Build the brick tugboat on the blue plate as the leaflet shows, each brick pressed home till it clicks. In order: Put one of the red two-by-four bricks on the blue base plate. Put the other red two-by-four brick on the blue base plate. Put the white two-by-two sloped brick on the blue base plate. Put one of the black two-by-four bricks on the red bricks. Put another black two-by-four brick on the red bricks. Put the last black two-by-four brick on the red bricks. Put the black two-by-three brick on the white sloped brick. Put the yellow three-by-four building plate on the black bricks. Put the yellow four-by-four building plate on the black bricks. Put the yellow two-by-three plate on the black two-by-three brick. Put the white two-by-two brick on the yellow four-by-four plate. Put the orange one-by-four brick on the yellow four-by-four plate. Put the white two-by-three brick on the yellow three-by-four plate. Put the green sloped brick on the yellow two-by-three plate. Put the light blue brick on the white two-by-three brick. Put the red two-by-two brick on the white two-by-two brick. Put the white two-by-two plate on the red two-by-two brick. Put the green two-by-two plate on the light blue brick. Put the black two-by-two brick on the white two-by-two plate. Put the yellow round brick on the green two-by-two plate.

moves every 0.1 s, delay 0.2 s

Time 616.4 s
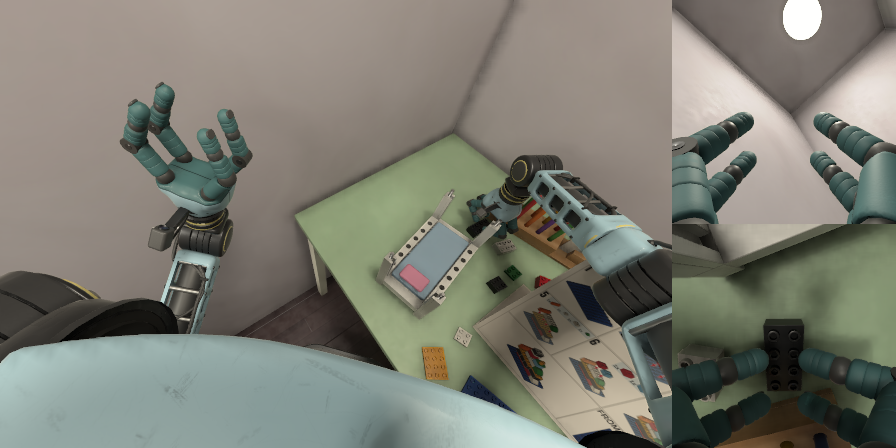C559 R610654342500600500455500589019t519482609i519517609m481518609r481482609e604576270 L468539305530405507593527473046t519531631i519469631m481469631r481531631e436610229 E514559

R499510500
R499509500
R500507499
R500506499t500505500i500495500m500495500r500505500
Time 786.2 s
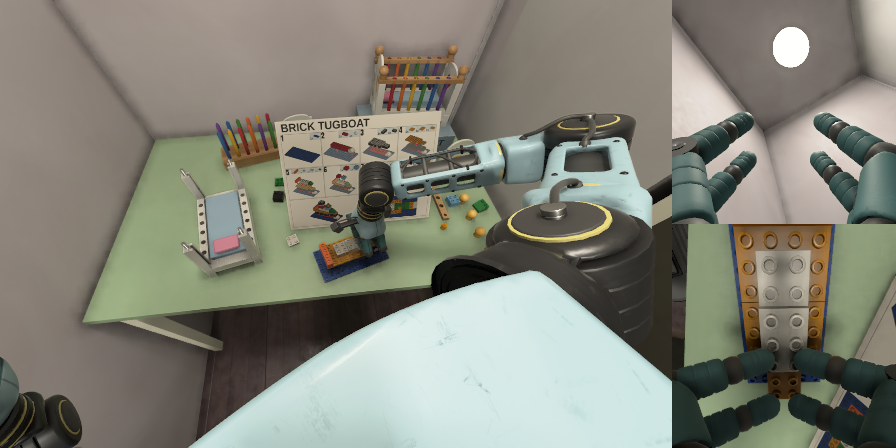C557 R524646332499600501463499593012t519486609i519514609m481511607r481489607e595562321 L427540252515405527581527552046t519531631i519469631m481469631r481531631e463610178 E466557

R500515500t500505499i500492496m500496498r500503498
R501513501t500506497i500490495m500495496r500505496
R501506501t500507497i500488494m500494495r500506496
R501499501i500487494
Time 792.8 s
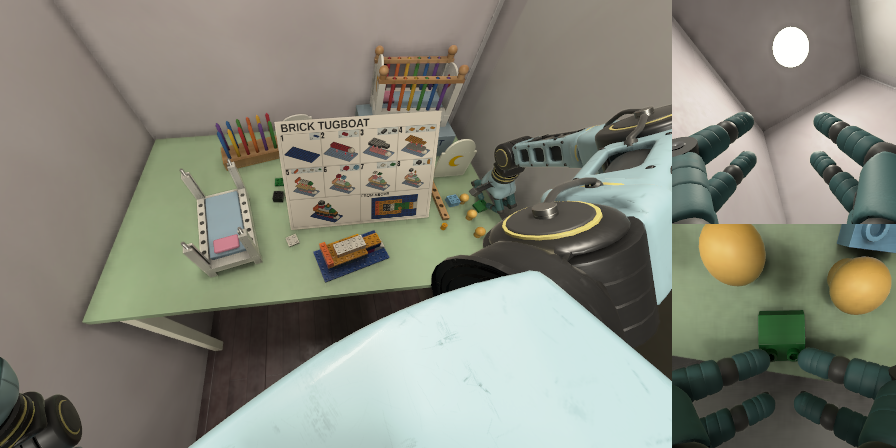C557 R626658372523597509465500594018t519483608i519517609m481514609r481486608e605553312 L427540252515405527581527552046t519531631i519469631m481469631r481531631e462610178 E466557

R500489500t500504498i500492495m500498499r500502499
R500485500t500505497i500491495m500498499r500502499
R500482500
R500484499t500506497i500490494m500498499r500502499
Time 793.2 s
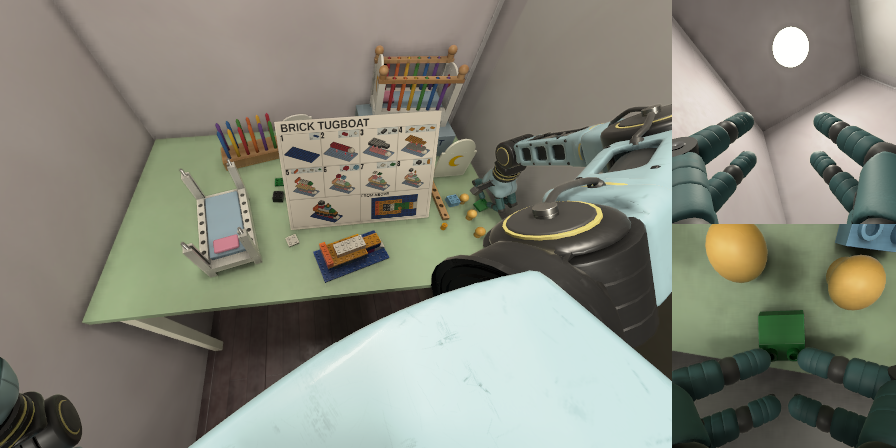C557 R626655372523597509465500594017t519484609i519517610m481510606r481490606e606551310 L427539252515405527581527552046t519531631i519468631m481469631r481531631e462610177 E466557

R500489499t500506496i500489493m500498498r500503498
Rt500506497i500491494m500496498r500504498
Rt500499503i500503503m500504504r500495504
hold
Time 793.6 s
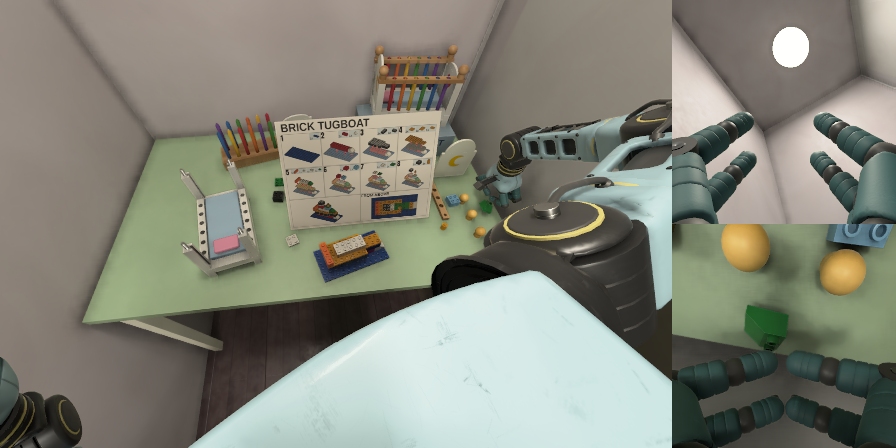C557 R626651372523597509465500594003t519489606i519508605m481508605r481493605e607549309 L427540252515405527581527552046t519531631i519468631m481469631r481531631e462610178 E466557

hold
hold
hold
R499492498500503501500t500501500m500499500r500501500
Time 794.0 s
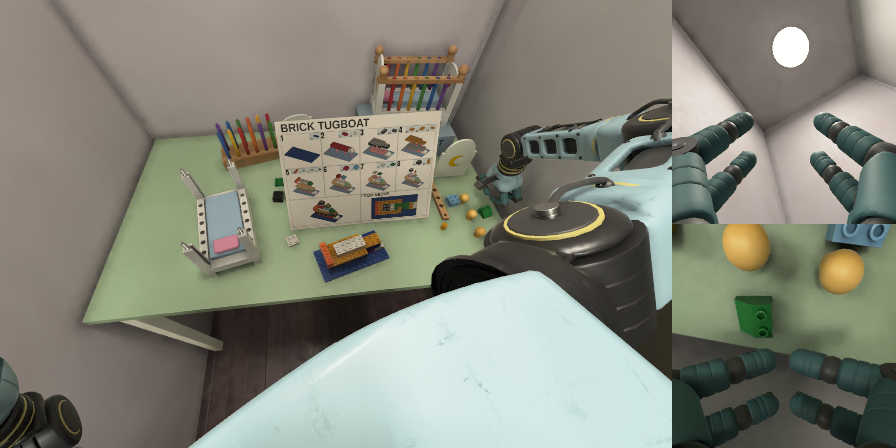C557 R626650372523597509465500594008t519488609i519512608m481512609r481488609e607549309 L427540252515405527581527552046t519531631i519468631m481469631r481531631e462610178 E466557

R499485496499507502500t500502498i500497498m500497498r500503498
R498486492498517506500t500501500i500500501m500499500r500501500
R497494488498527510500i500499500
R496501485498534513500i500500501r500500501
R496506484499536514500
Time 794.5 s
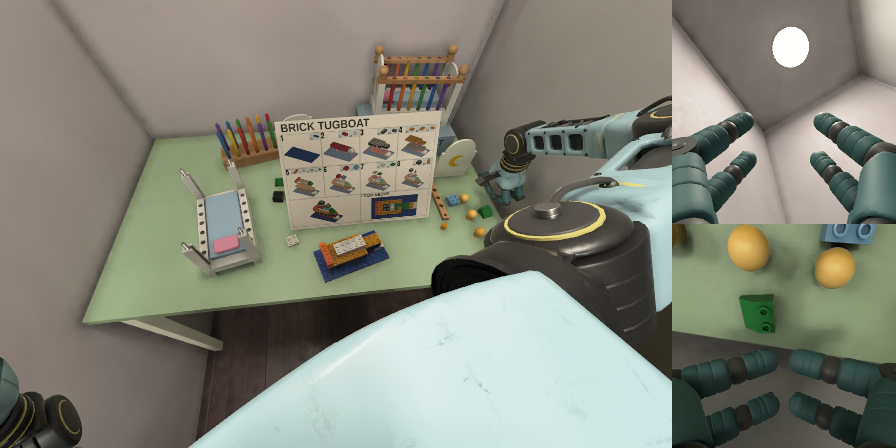C557 R625647371521598506471500596006t519489608i519511608m481511608r481489608e608547308 L427540252515405527581527552046t519531631i519468631m481469631r481531631e462610178 E466557

R496509484500535513500
R497512486501531511500
R498517490501522508500
R499521493501513505500
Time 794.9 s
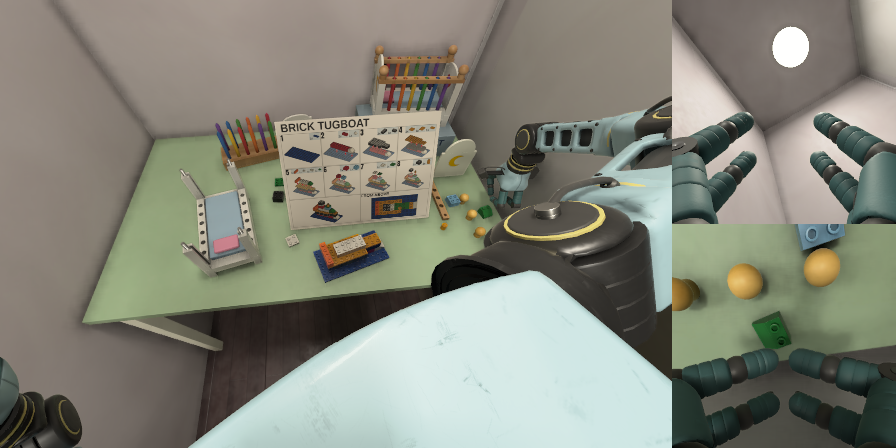C557 R624648366507600500510500600006t519489609i519511609m481511609r481489609e608547307 L427540252515405527581527552046t519531631i519469631m481469631r481531631e462610178 E466557

R499518496
hold
R500504499500501500500
hold
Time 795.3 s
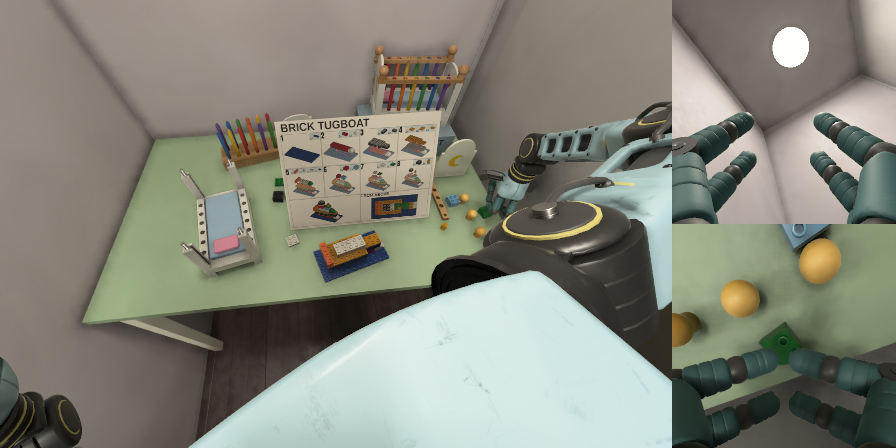C557 R623654364500600500530500595006t519489609i519511609m481511609r481489609e608549308 L427539252515405527581527552046t519531631i519469631m481469631r481531631e462610177 E466557

hold
hold
R499505500
R499510500
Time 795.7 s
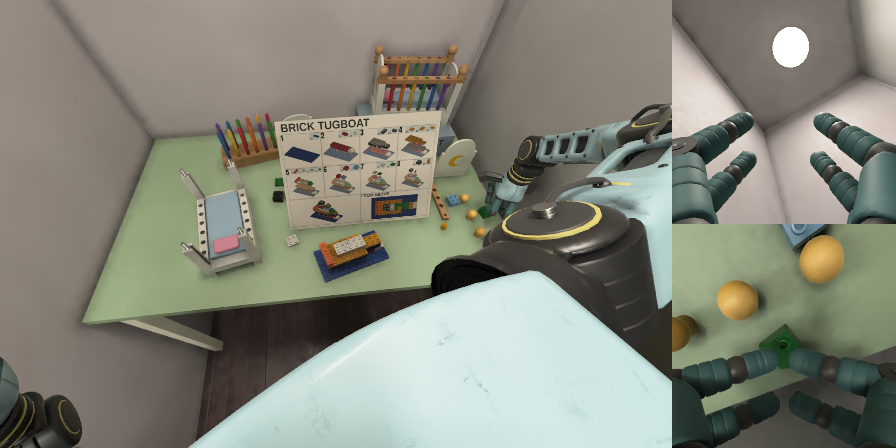C557 R623655364500600500531500595006t519489609i519511609m481511609r481489609e607549309 L427540252515405527581527552046t519531631i519468631m481469631r481531631e462610178 E466557

R499512500
R500510500
R500507500
R500505499t500505500i500495500m500495500r500505500
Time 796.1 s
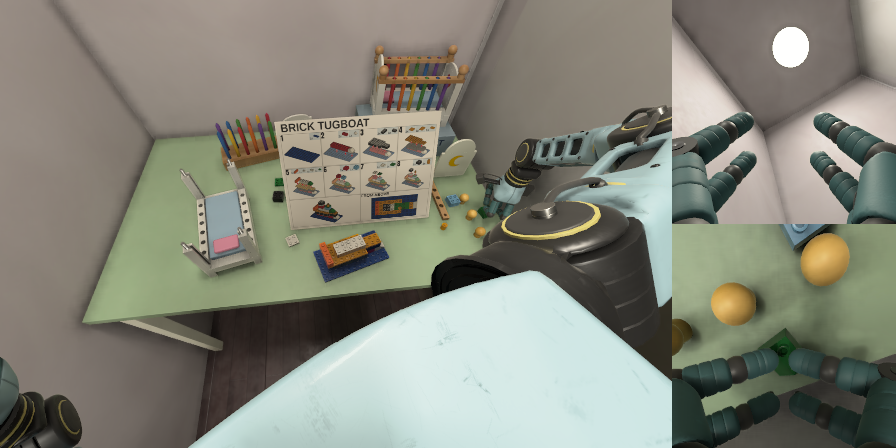C557 R623658364500600500531500595006t519489609i519511609m481511609r481489609e606551310 L427539252515405527581527552046t519531631i519468631m481469631r481531631e462610177 E466557

hold
R500502499t500505500i500495500m500495500r500505500
Rt500502498i500497498m500497498r500503498
R500502499500499500500t500502497i500496496m500497497r500503497
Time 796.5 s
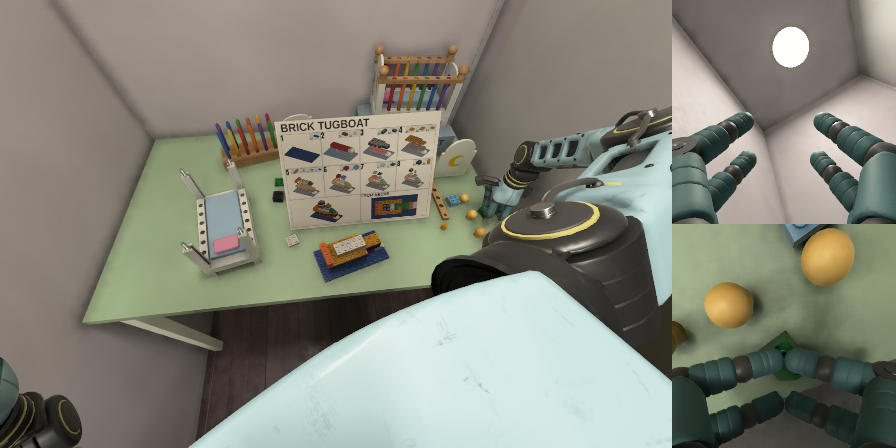C557 R623659364500600500531500595000t519492610i519508609m481508609r481493609e606552310 L427540252515405527581527552046t519531631i519468631m481469631r481531631e463610178 E466557

R499501499500493500500
R499499498500486500500i500496497
R498498498500478500500
R497499498500472500500
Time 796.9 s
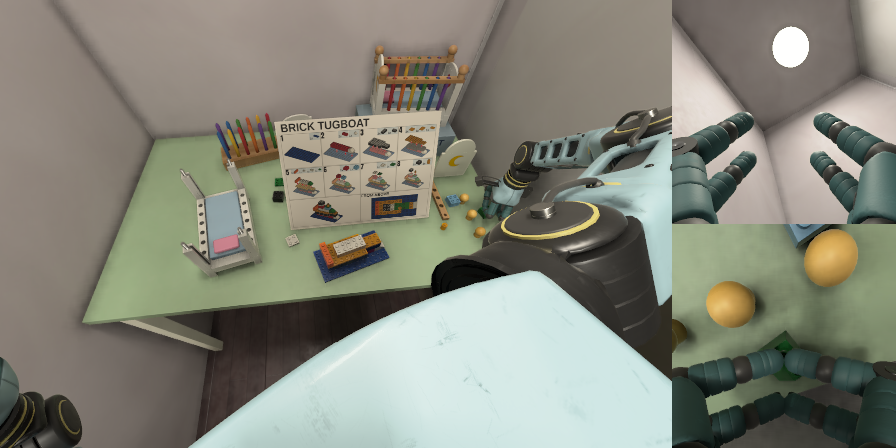C557 R623659364500600500527500596000t519492609i519508609m481506608r481494608e606552310 L427540252515405527581527552046t519531631i519468631m481469631r481531631e462610177 E466557

R496500499500469500500t500504498i500495497m500497498r500503498
R496500500500467500500i500494496m500496497r500504497
R497500501500467500500
R497500501500467500500t500505497i500492495m500495496r500505496
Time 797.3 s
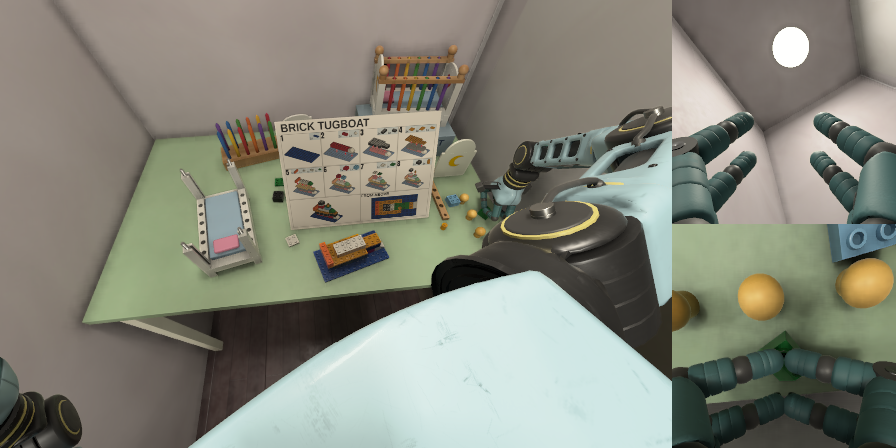C557 R623658363500600500497500600000t519492609i519508609m481506608r481494608e606551310 L427539252515405527581527552046t519531631i519468631m481469631r481531631e462610178 E466557

R497501502500467500500
R496501502500468500500t500506496i500491494m500494496r500506496
R497501502500473500500
R498501501500479500500i500490492m500493495r500507495
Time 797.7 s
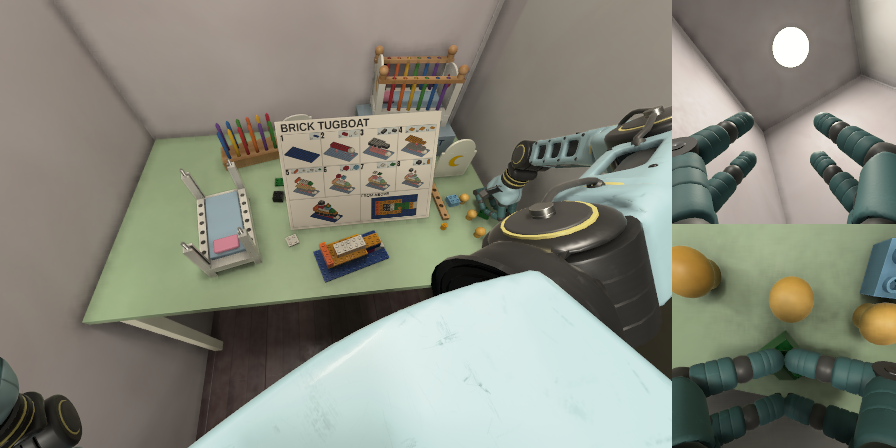C557 R622658364500600500460500592000t519492609i519508609m481506607r481494607e606551310 L427539252515405527581527552046t519531631i519468631m481469631r481531631e462610178 E466557

R499501501500487500500
R499502500t500505496i500491494m500494496r500506496
Rt500502499i500497498m500498499r500502499
Rt500499500i500501500m500501500r500499500
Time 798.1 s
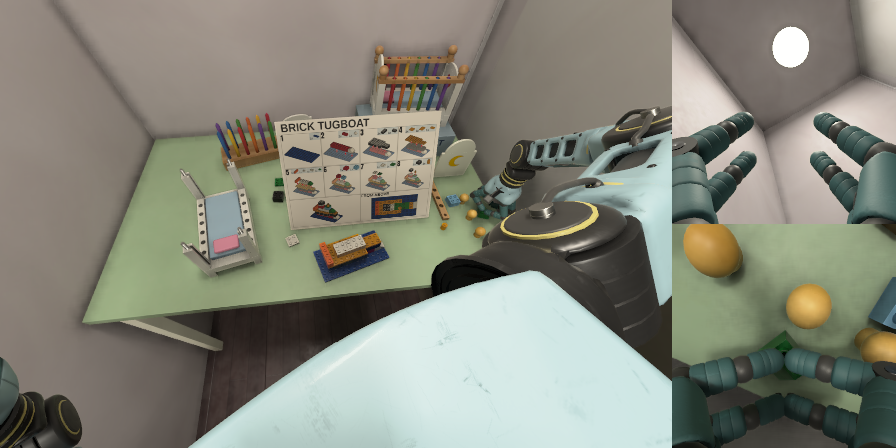C557 R621658365500600500440500580000t519492609i519508609m481506607r481495607e606552310 L427540252515405527581527552046t519531631i519468631m481469631r481531631e462610178 E466557

Rt500497500i500504500m500503500r500497500
Rt500495500i500505500m500504500r500496500
R500500500i500504500m500504500r500496500
Rm500504501r500496501
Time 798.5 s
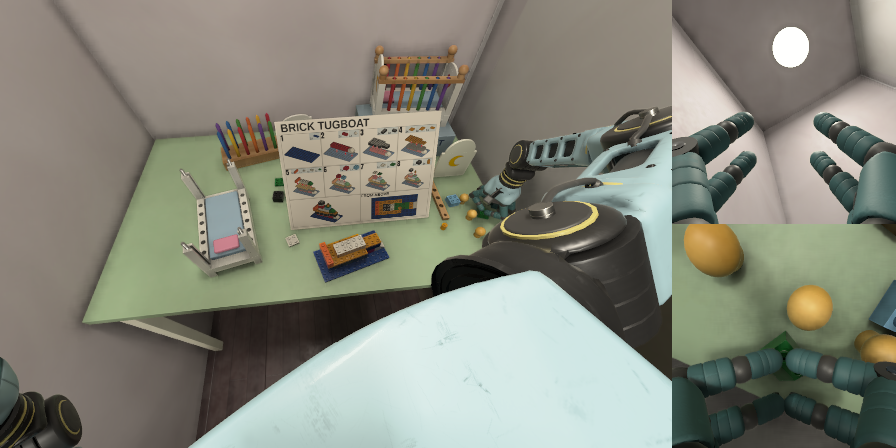C557 R621659365500600500439500579004t519491609i519510609m481508608r481492608e606552311 L427540252515405527581527552046t519531631i519469631m481469631r481531631e462610178 E466557

hold
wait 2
R499497499t500499500i500501500m500502501r500498501
R500492499t500495500i500504500m500505500r500495500
R500483499501504500500m500505500r500495500
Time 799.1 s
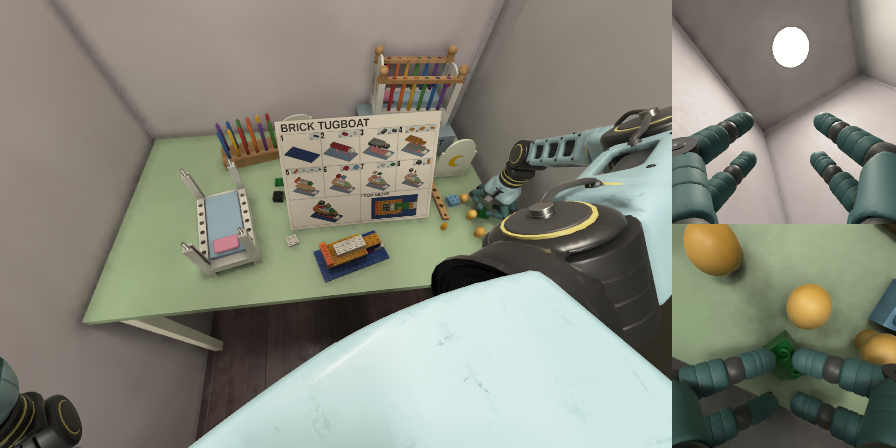C557 R621658365500600500439500580010t519487609i519513609m481512609r481488609e606552311 L427540252515405527581527552046t519531631i519468631m481469631r481531631e462610178 E466557

R500478499501511500500t500497500
R501480497500525500500
R501486496500538500500
R502492495500546500500
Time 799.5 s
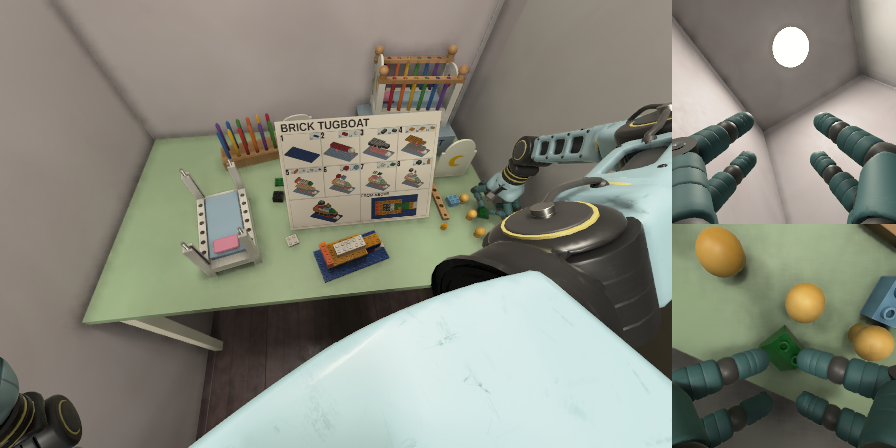C557 R621654365500600500443500582018t519483609i519516609m481517609r481484609e607549309 L427540252515405527581527552046t519531631i519469631m481469631r481531631e462610177 E466557

R502495495500549500500
R502498496500546500500
R502502496500541500500
R501510497500530500500
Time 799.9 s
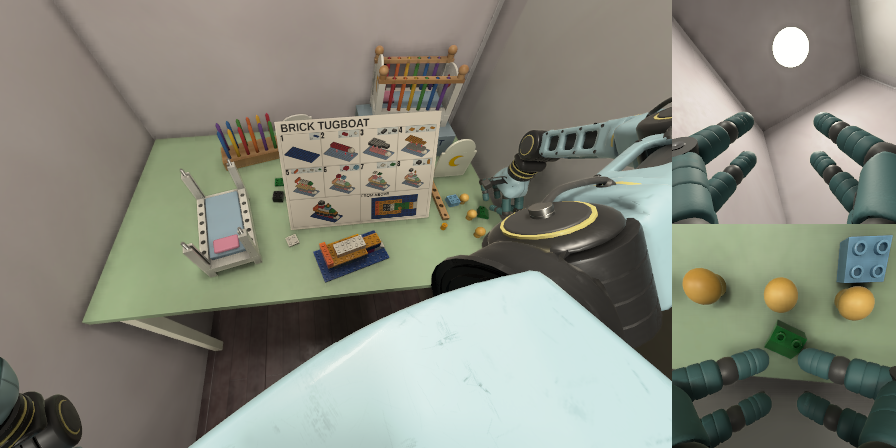C557 R622650363500600500485500599018t519483609i519517609m481517609r481483609e609545307 L427540252515405527581527552046t519531631i519468631m481469631r481531631e462610178 E466557

R501518498500519500500
R500516499500510500500
hold
R500504499
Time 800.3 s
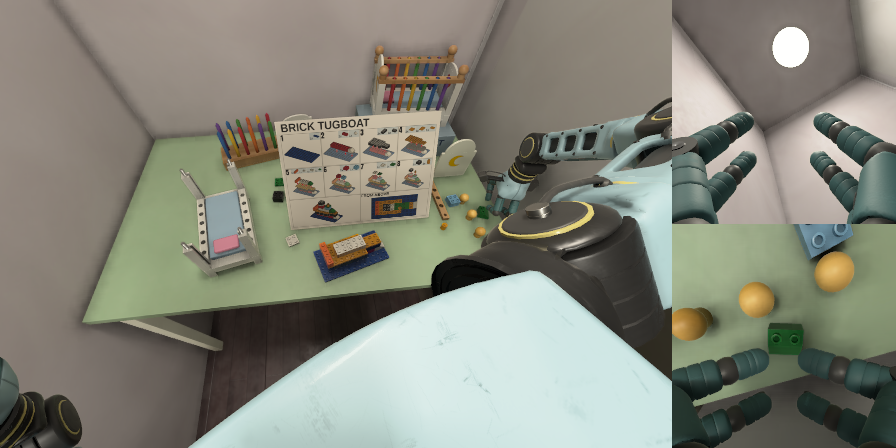C557 R622652363500600500524500597018t519483609i519517609m481517609r481483609e608546307 L427540252515405527581527552046t519531631i519468631m481469631r481531631e462610178 E466557

hold
hold
hold
R499505500500499500500
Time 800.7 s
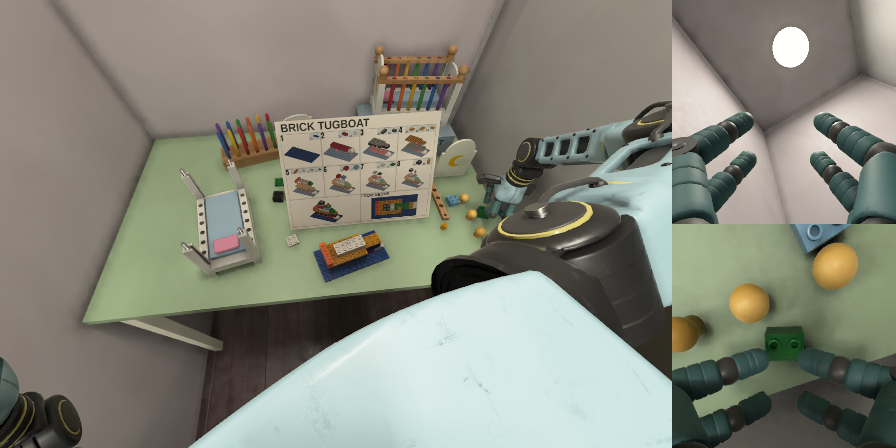C557 R622655362500600500527500596018t519483609i519517609m481517609r481483609e608548308 L427540252515405527581527552046t519531631i519468631m481469631r481531631e462610178 E466557

R499509501500498500500
R499511501
R500510500
R500508499
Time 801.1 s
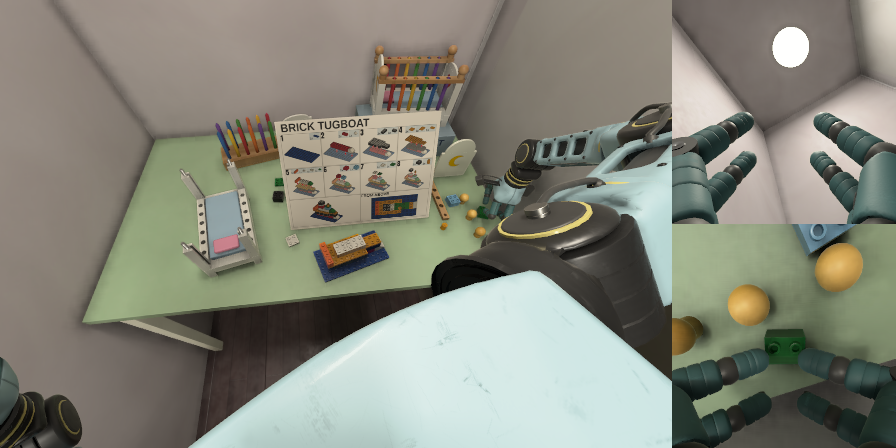C557 R622656363500600500526500597018t519483609i519517609m481517609r481483609e607549309 L427540252515405527581527552046t519531631i519468631m481469631r481531631e462610178 E466557

R500506499
hold
hold
hold
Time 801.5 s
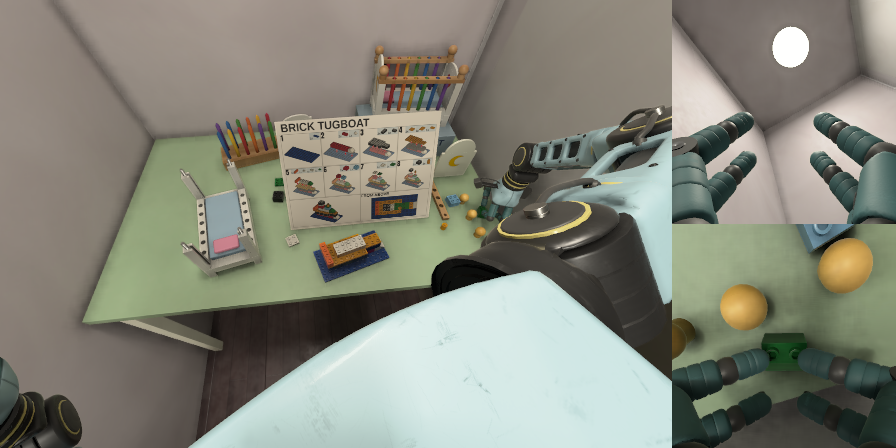C557 R622659363500600500526500597018t519483609i519517609m481517609r481483609e607551310 L427540252515405527581527552046t519531631i519468631m481469631r481531631e462610178 E466557

Rt500503498i500496498m500496498r500504498
hold
R500499500i500496498m500496498r500504498
R500497499i500496499
R500492500t500503499i500495498m500498499r500503499
R500487499m500497499
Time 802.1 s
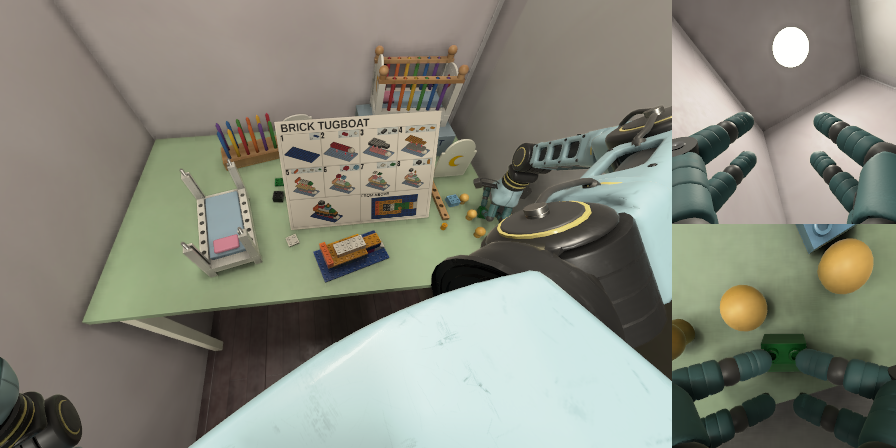C557 R622659363500600500526500597015t519484608i519515608m481514607r481486607e607551310 L427540252515405527581527552046t519531631i519468631m481469631r481531631e462610178 E466557

R500483500t500504498i500494497m500497499r500503499
R499483499t500505498i500493496m500497499r500503499
R500486500t500506497i500492495m500497498r500503498
Ri500491494m500497498r500503498
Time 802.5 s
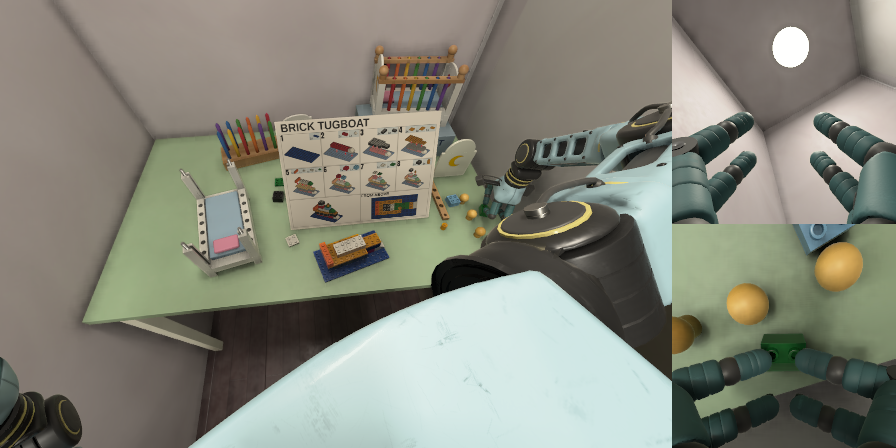C557 R622655363500600500525500597015t519485608i519515609m481511606r481489606e608548309 L427540252515405527581527552046t519531631i519468631m481469631r481531631e462610178 E466557

R500496500t500507496i500490494m500497498r500503498
Ri500489493m500497499r500503499
hold
Rt500508496i500488492m500498499r500502499
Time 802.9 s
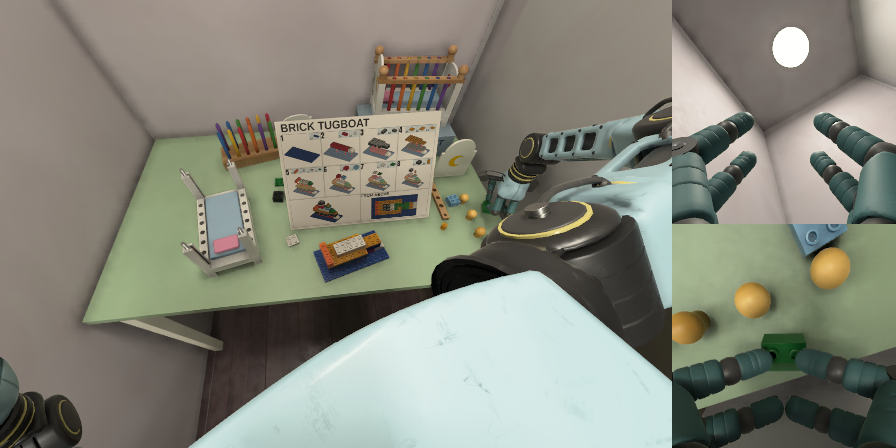C557 R622652363500600500526500597015t519485609i519515609m481508604r481492605e608546307 L427540252515405527581527552046t519531631i519468631m481469631r481531631e462610178 E466557

Rt500508495i500487491m500497498r500503498
hold
R498495499500499500500t500507496i500489493m500499500r500501500
R494485498t500506496m500500501r500499500e506491491
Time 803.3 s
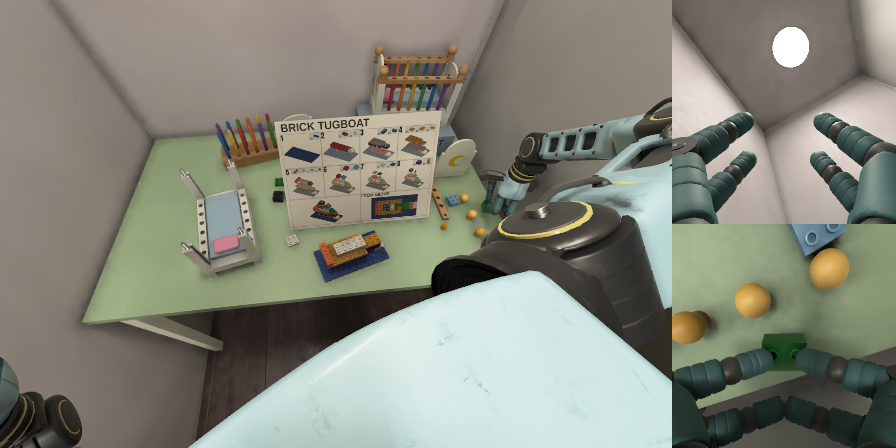C557 R622651363500600500526500597015t519485609i519515609m481507604r481494604e609546307 L427540252515405527581527552046t519531631i519468631m481469631r481531631e462610178 E466557

R484476494500497500500i500490494m500501501r500499501e509483484
R471474489500494500500t500505497i500491494
R454478484500491500500m500501500r500499500
R438483480500488500500
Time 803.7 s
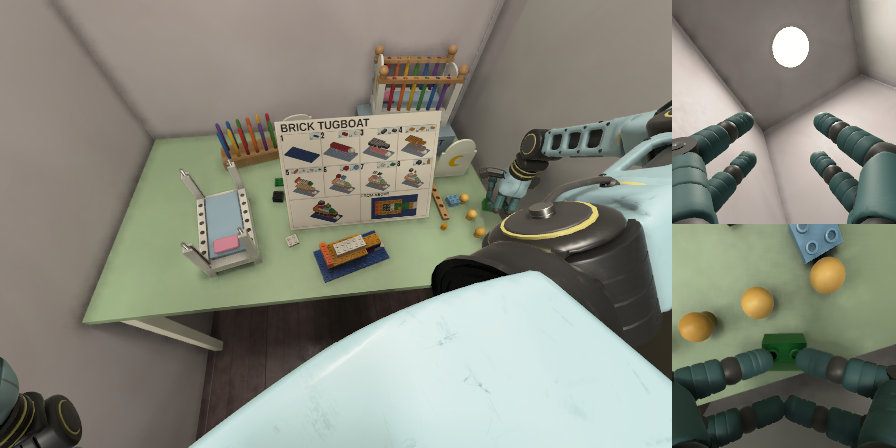C557 R620648362500600500524500597015t519485609i519516609m481507605r481493605e610543305 L427540252515405527581527552046t519531631i519468631m481469631r481531631e462610177 E466557

R427486477500486500500
R421488475500485501500
R419488474499484501500t500506497i500490494r500501500
R419489473499484501500i500490493m500499499
